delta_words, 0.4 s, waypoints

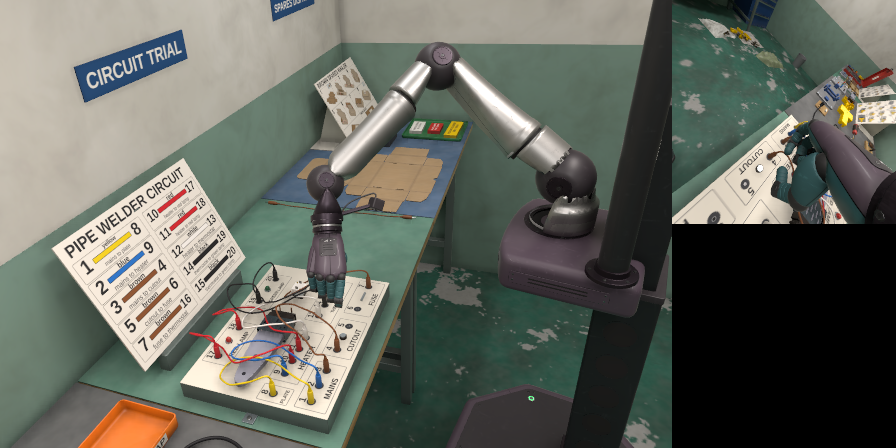R -38 676 865, 1 100 0, -3 0 -100, 9, tips 18 30 106, 18 65 107, 6 43 74, -10 40 66, -21 39 59. Base. Camera 1591, -3 50 87, 100 7 0

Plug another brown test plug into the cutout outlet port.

R right 36 up 3 away 114 cw 4 tipright 2 open 1t500499501i500500501m500500501r500500501l500500501 B500500500
